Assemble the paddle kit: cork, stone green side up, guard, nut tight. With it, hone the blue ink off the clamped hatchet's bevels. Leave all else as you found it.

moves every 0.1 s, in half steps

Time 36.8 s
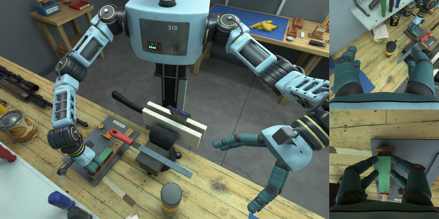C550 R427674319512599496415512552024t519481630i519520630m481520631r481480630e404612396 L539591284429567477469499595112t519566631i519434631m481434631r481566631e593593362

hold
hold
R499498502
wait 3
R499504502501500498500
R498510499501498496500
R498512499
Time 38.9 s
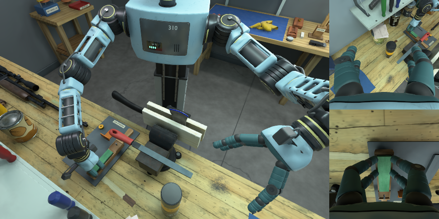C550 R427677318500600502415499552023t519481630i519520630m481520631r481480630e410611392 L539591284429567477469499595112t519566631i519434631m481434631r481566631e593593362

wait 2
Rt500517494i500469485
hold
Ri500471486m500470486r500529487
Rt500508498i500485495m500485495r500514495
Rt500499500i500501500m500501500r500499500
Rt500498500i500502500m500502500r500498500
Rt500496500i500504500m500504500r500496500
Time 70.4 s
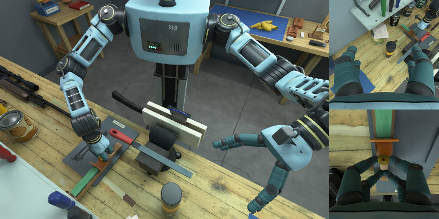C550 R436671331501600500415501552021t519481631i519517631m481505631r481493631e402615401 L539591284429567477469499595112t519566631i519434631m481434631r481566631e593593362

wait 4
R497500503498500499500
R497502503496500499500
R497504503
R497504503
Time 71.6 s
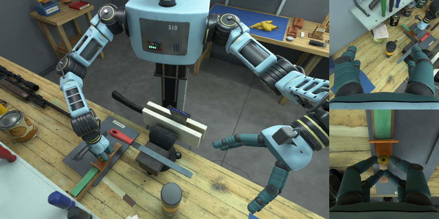C550 R436673331501600498415502552021t519481631i519517631m481505631r481493631e401616402 L539591284429567477469499595112t519566631i519434631m481434631r481566631e593593362

R499506502
R499506502
R499506502
hold
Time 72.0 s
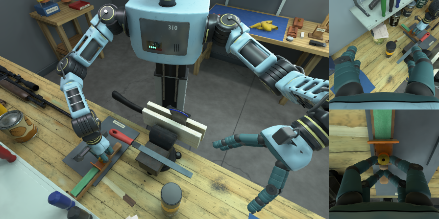C550 R436674331501600498415502552021t519481631i519517631m481505631r481493631e401616402 L539591284429567477469499595112t519566631i519434631m481434631r481566631e593593362

hold
hold
hold
R504498500499536502500
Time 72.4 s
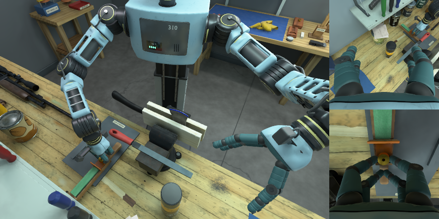C550 R436674331501600498415502553021t519481631i519517631m481505631r481493631e401616402 L539591284429567477469499595112t519566631i519434631m481434631r481566631e593593362

R510498497499572502500
R512500492500600500500
R513498490498610499500
R511498489498612499500
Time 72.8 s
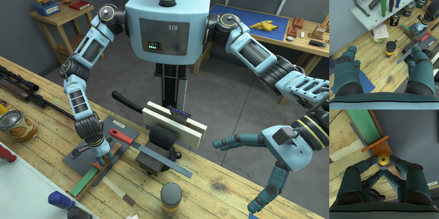C550 R438674330500600498455502589020t518481631i519517631m481505631r481493631e404618401 L539591284429567477469499595112t519566631i519434631m481434631r481566631e593592362

R507498488500606500500t500505498i500494498m500491496r500508496
R503500493500576500500t500502500i500498500m500497499r500503499
R501498496t500499500i500502500m500501500r500499500
Rt500496500i500504500m500503500r500497500
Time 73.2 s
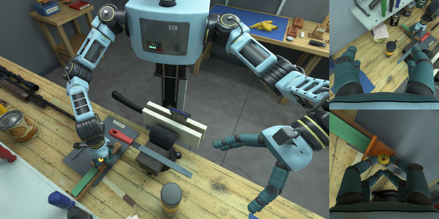C550 R438674328499600498494502600022t518480631i519518631m481506632r481492632e407619399 L539591284429567477469499595112t519566631i519434631m481434631r481566631e593592362

R501500503500504500500t500494500i500506500m500505500r500495500
R499500504t500493500m500516499r500486499
Rt500498500i500501500
Rt500503500
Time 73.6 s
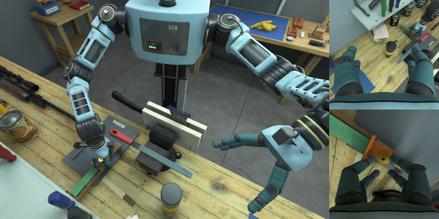C550 R438674328499600498496502600032t518474631i519523631m481519631r481480631e407619399 L539591284429567477469499595112t519566631i519434631m481434631r481566631e593593362

R499496502500498500500m500504500r500497500
R499488502503488499500t500501500i500497499m500498499r500503499
R499480502503478497500t500503499i500492498m500492498r500509498
R499482504503480497500t500501500i500498500m500498500r500502500
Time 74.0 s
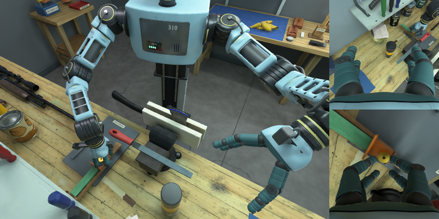C550 R438672328500600499488501599024t518478630i519518630m481517630r481483630e407619399 L539591284429567477469499595112t519566631i519434631m481434631r481566631e593593362

Rt500505499i500495499m500495499r500505499
Rt500500501i500504501m500505501r500495501
R499498502i500504501
hold
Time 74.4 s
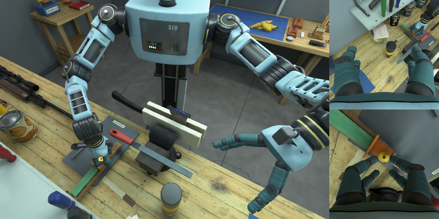C550 R438672328500600500485500599025t518479631i519520631m481520631r481480631e406618399 L539591284429567477469499595112t519566631i519434631m481434631r481566631e593593362

hold
R496498509500454500500m500501500
R491498516500408500500e484494507
R485498520500372500500e477488508
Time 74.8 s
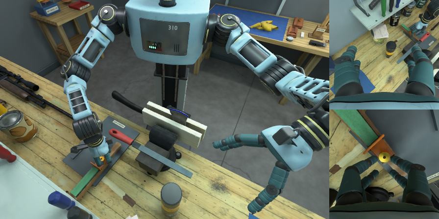C550 R438672329500600500456500590026t518479631i519521631m481521631r481479631e405617399 L539591284429567477469499595112t519566631i519434631m481434631r481566631e593593362

R482498519500362500500e477486510
R481498516500358500500
R480498513500358500500
R478498511500358500500
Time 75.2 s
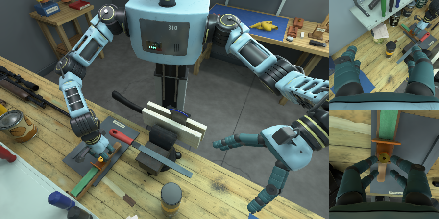C550 R434671332500600500405500530026t518479631i519521631m481521631r481479631e401615401 L539591284429567477469499595112t519566631i519434631m481434631r481566631e593593362

R476498506500358500500
R476500501500358500500
R478500496501358498500
R480502492501358498500
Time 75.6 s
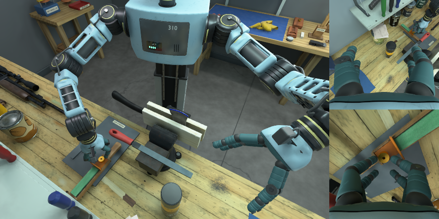C550 R431672331500600500413500451026t518479631i519521631m481521631r481479631e398611401 L539591284429567477469499595112t519566631i519434631m481434631r481566631e593593362

R483504489500366500500t500501500
R488506491500404500500t500506498i500492498m500492498r500508498
R493506495t500504500i500496500m500496500r500504500
R497506501500484500500t500505498i500493498m500493498r500507498
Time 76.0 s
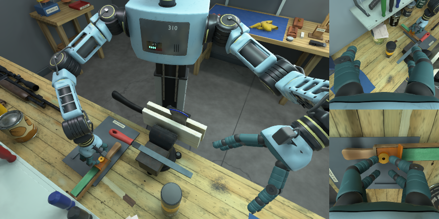C550 R429673330500600500448500414020t518481631i519518630m481517630r481483630e398609400 L539591284429567477469499595112t519566631i519434631m481434631r481566631e593593362

R500504504500508500500t500504499
R503504508500548500500t500506498i500493498m500495498r500505498
R508504512500590500500t500505499
R514504514500618500500r500502500
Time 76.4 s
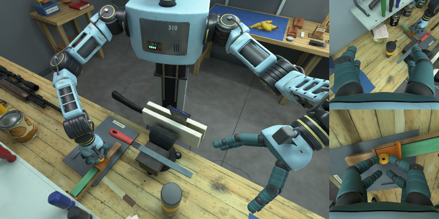C550 R430673331500600500426500433018t518482630i519517630m481512628r481488628e398609400 L539591284429567477469499595112t519566631i519434631m481434631r481566631e593593362

R518502514500632500500m500499500e508524507
R520502510500636500500e514526503
R521504506500638500500
R521504502500638500500
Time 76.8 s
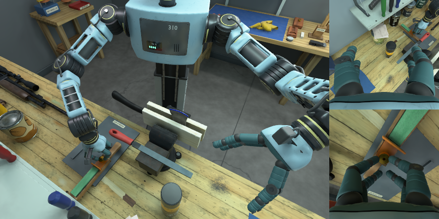C550 R433673332500600500400500503018t518483630i519517630m481512628r481488629e399613401 L539591284429567477469499595112t519566631i519434631m481434631r481566631e592593362

R520504497500638500500
R519502495500638500500
R519502490502636501500
R516502487502636501500i500493498m500499500r500501500
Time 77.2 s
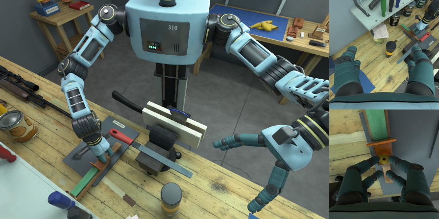C550 R436673330500600500431500572018t518483630i519517630m481512628r481488629e403616400 L539591284429567477469499595112t519566631i519434631m481434631r481566631e593593362

R512502486500638500500
R507504483500638500500i500492498e533522487
R503502482500638500500e535522488
R499502480500636500500
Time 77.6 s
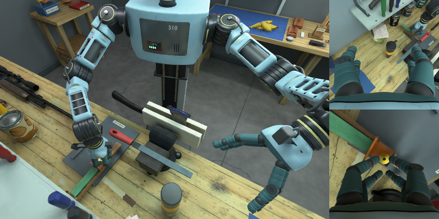C550 R437673327500600500501500600018t518483630i519517630m481511628r481489629e407619398 L539591285429567477469499595112t519566631i519434631m481434631r481566631e593593362

R497502481500630500500t500503499i500494498
R496502488500594500500t500501500i500498500
R498500495t500499500i500501500m500501500r500499500
R501496503498506499500t500497500i500503500m500503500r500497500
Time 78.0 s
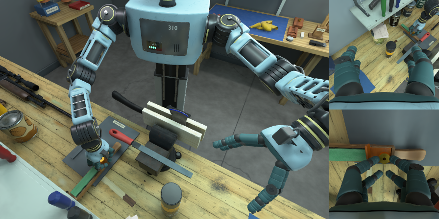C550 R437673325500600501548500588020t518482630i519519631m481511628r481489629e411620397 L539591284429567477469499595112t519566631i519434631m481434631r481566631e592593362

R502490505498478499500
R501490507498476499500
R500492506500484500500i500499500m500504501r500495501
Ri500500501m500505502r500494502
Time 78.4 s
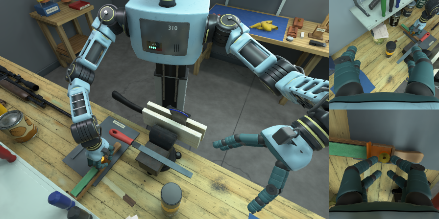C550 R437672326500600500538500593024t518480630i519520631m481515629r481485629e410620397 L539591284429567477469499595112t519566631i519434631m481434631r481566631e593593362

Rt500499501m500506502r500494502
hold
Rm500503501r500497501
R500498506500476500500m500502501
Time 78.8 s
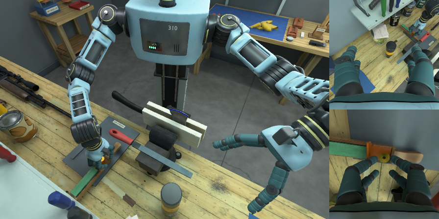C550 R437672326500600500537500593025t518479631i519521631m481520630r481480631e410620397 L539591284429567477469499595112t519566631i519434631m481434631r481566631e593593362

R501498513500430500500
R500498522500386500500
R498500525500362500500
R494500526500354500500
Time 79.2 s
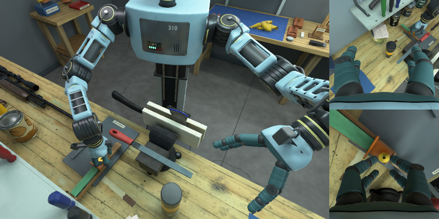C550 R438672329499600500476500597025t518479631i519521632m481521631r481479631e407618398 L539591284429567477469499595112t519566631i519434631m481434631r481566631e593593362

R488500525501352498500
R485498522501352498500
R482498519501352498500e478486511
R480498513500352500500
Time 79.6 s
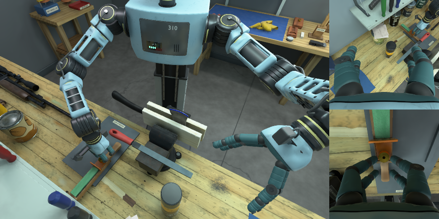C550 R435671332500600500411500546025t518479631i519521632m481521631r481479631e401615400 L539591284429567477469499595112t519566631i519434631m481434631r481566631e593593362

R477498508500352500500
R475500503500350500500
R475500498500350500500
R477500493501350498500
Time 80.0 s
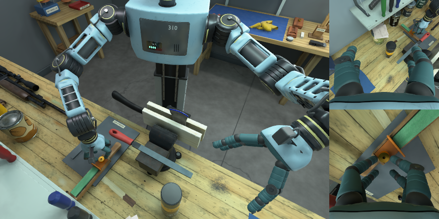C550 R431672332500600500407500462025t518479631i519521632m481521631r481479631e398612401 L539591284429567477469499595112t519566631i519434631m481434631r481566631e593593362

R480504490501352498500
R485506490500378500500t500503499i500495499m500496499r500504499
R490508494500422500500t500507498i500489497m500490497r500510497
R496506499500466500500t500503499i500494498m500495499r500505499
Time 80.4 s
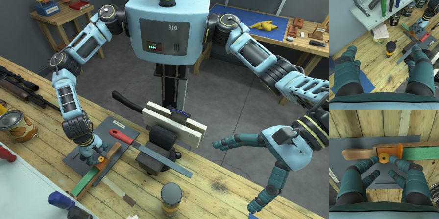C550 R429673330500600500448500415018t518482630i519517631m481515630r481485630e398609400 L539591284429567477469499595112t519566631i519434631m481434631r481566631e593593362

R499504504500494500500t500509497i500486494m500487495r500513495
R503504508500528500500t500514495i500478490m500482492r500518492
R508504512500570500500
R513504516500606500500t500510497i500483494m500494498r500506498
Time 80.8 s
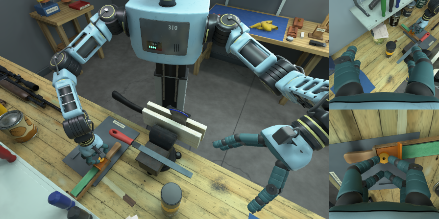C550 R430673331500600500432500427015t518484630i519516630m481506626r481494626e398609400 L539591285429567477469499595112t519566631i519434631m481434631r481566631e593593362

R516504515500628500500t501505499i500490497m500501501r500499501
R519504512500634500500t501503499i500493498m500504502r500496502
R520504508500636500500t500503499e517528500
R522504504500636500500t500504499
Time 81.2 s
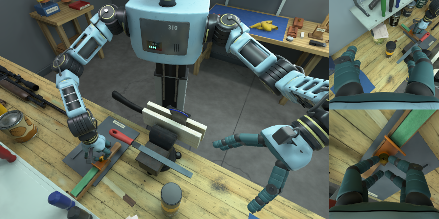C550 R433673332500600499400500493017t518483630i519516630m481509628r481491628e399612401 L539591285429567477469499595112t519566631i519434631m481434631r481566631e593593362

R522504500502638501500
R521504496502638501500
R518504492502638501500
R516504487500638500500
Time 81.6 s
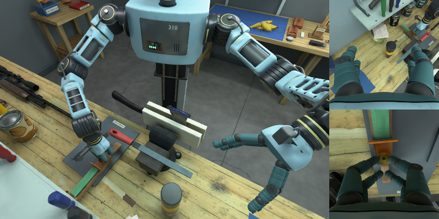C550 R436673331500600500424500565017t518483630i519516630m481510628r481490628e402616401 L539591285429567477469499595112t519566631i519434631m481434631r481566631e592593362

R512504486500638500500
R509504482500638500500
R506504481500638500500
R501504481500636500500
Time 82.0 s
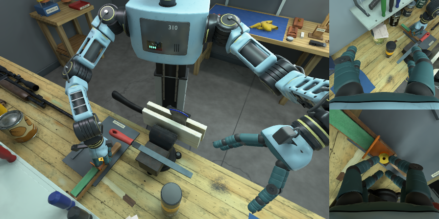C550 R438673328500600500491500600017t518483630i519517630m481510628r481490628e407618399 L539591285429567477469499595112t519566631i519434631m481434631r481566631e592593362

R497504481500636500500e532518489
R495502485500614500500t500502499i500496499
R495502491500574500500t499500500i500501500
R498498499500526500500t500498500i500502500m500502500r500498500
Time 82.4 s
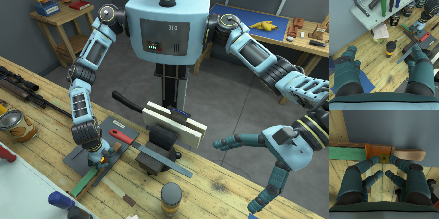C550 R437673325500600500547500588019t518483630i519518631m481510628r481490628e411620397 L539591284429567477469499595112t519566631i519434631m481434631r481566631e592593362

R500492506498490499500t500497500i500503500m500503500r500497500
R501490507498476499500
R500492506500480500500i500501500m500503500r500497500
Rm500506501r500494501
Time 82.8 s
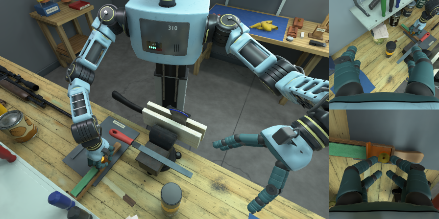C550 R437672326500600500538500592024t518480630i519520631m481513628r481487628e410620398 L539591284429567477469499595112t519566631i519434631m481434631r481566631e593593362

Ri500501500m500507502r500493502
Rt500499500m500506502r500494502
Rt501499501m500504502r500496502
R500498504498492499500m500503501r500497501
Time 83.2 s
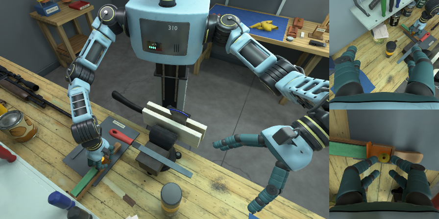C550 R437672326500600500537500593026t518479631i519521631m481519630r481481630e410620397 L539591284429567477469499595112t519566631i519434631m481434631r481566631e593593362

R500498511498452499500
R501498518500406500500
R499498523500372500500
R497498525500358500500
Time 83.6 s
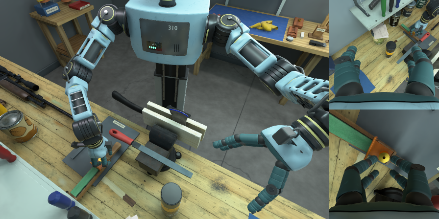C550 R438672328499600500486500599026t519479631i519521631m481521631r481479631e407618398 L539591284429567477469499595112t519566631i519434631m481434631r481566631e593593362

R490500524500354500500
R487500523501352498500e477486510
R482500519501352498500
R481500516500352500500
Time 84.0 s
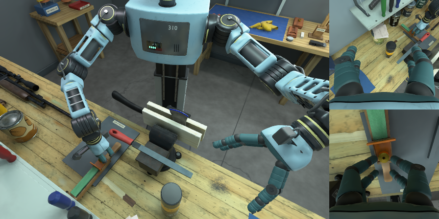C550 R436672331500600500417500555026t519479631i519521631m481521631r481479631e402616400 L539591284429567477469499595112t519566631i519434631m481434631r481566631e593593362

R478498511500350500500
R475498507500350500500
R476498501500352500500
R475500497500352500500
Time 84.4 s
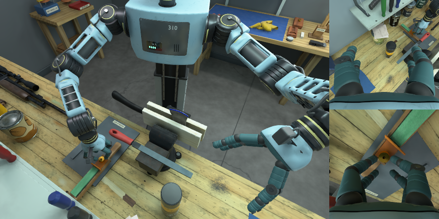C550 R432672332500600500404500473026t519479631i519521631m481521631r481479631e399612401 L539591284429567477469499595112t519566631i519434631m481434631r481566631e593593362

R478502491500352500500
R481506488500358500500
R488508491500398500500t500506498i500493498m500493498r500507498
R495506496t500504500i500496500m500496500r500504500
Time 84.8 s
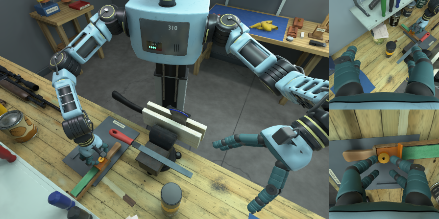C550 R429673330500600500446500416021t519481630i519518630m481518630r481482630e398609400 L539591284429567477469499595112t519566631i519434631m481434631r481566631e593593362

R497506501500484500500t500507498i500490497m500490497r500510497
R500502504500510500500t500514494i500479491m500480491r500520491
R505502509500548500500t500518491i500473486m500474486r500526486
R510502513500588500500t500515494i500477489m500484492r500516492
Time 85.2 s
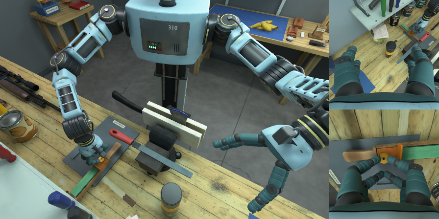C550 R429673330500600500438500422008t519488628i519512628m481505625r481495625e398609400 L539591285429567477469499595112t519566631i519434631m481434631r481566631e593593362

R513504516500618500500t500510497i500483493m500492497r500508497
R517506516500632500500e510526506
R520506510502636501500t500506499i500488496m500495499r500505499
R521506506502638501500t499504499i500491497m500498499r500502499
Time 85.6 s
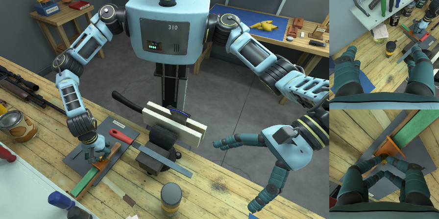C550 R432672332500600499401500483007t519488628i519512628m481506627r481494627e399612401 L539591285429567477469499595112t519566631i519434631m481434631r481566631e593592362

R521508502502638501500t500502501i500495499m500501501r500499501
R520508499500638500500t500500501i500498500m500504502r500496502
R519508495500636500500t500498501i500500501m500505502r500495502
R516508491503636499500t500497501i500501501m500506502r500494502
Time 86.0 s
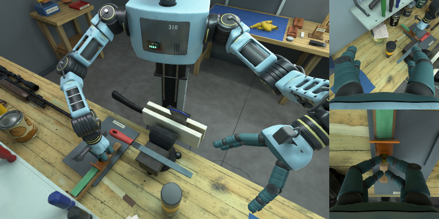C550 R436672331500600499418500557007t519488629i519512629m481510629r481490629e402615401 L539591285429567477469499595112t519566631i519434631m481434631r481566631e593592362

R513508488503636499500t500496502i500503501m500505502r500495502
R512508486501638498500m500504501r500496501
R507508483500638500500t500496502i500504502m500503501r500497501e535524488
R503508482501638498500i500505502m500503501r500497501
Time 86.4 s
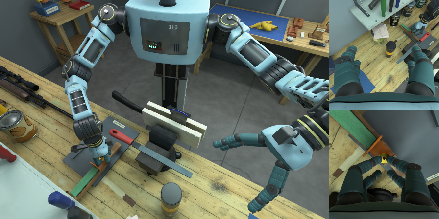C550 R438672328499600499482501598008t519488629i519512629m481514630r481486630e406618399 L539591285429567477469499595112t519566631i519434631m481434631r481566631e592592362

R499508482501636498500t500495502
R496508483501630498500
R496508488501594498500t500494502i500506502m500502500r500498500
R498506495501550498500t500492502i500508502m500504500r500496500
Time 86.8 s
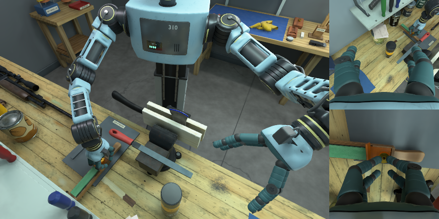C550 R437672325500600500545500589008t518488629i519512629m481517631r481483631e410620397 L539591285429567477469499595112t519566631i519434631m481434631r481566631e592592362

R499502502500506500500t500491502i500509502m500505500r500495500
R502496505500478500500t500491502i500509502
R501494507500476500500t500493502i500507502
Rt500498501i500503501
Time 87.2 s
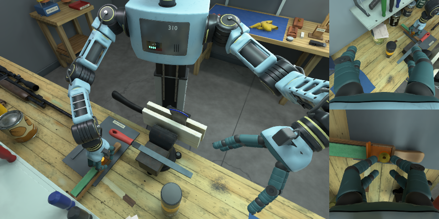C550 R437672325499600500539500592027t518478631i519521631m481521631r481479631e410620397 L539592284429567477469499595112t519566631i519434631m481434631r481566631e592593362

Ri500501500
Rt500501499
hold
hold
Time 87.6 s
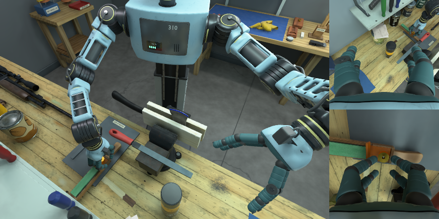C550 R438672326499600500538500593026t518479631i519521631m481521631r481479631e410620397 L539591284429567477469499595112t519566631i519434631m481434631r481566631e593593362

R501500509500452500500
R501500518500404500500
R499498523500368500500
R494498526501356498500
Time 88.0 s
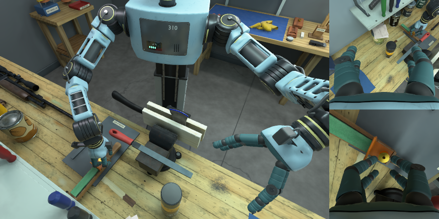C550 R438672328499600500487500599026t518479631i519521631m481521631r481479631e407618398 L539591284429567477469499595112t519566631i519434631m481434631r481566631e593593362

R492500525501352498500e474486511
R488500523501352498500e477488510
R484500519500352500500
R479498515500352500500
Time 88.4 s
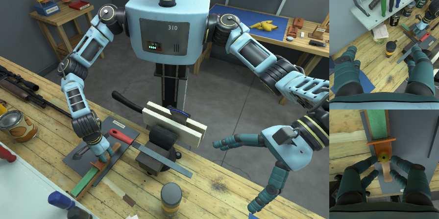C550 R436672331500600500417500555026t518479631i519521631m481521631r481479631e402616400 L539591284429567477469499595112t519566631i519434631m481434631r481566631e593593362

R478498511500352500500
R475498507500352500500
R476498501501352498500
R475500497501352498500
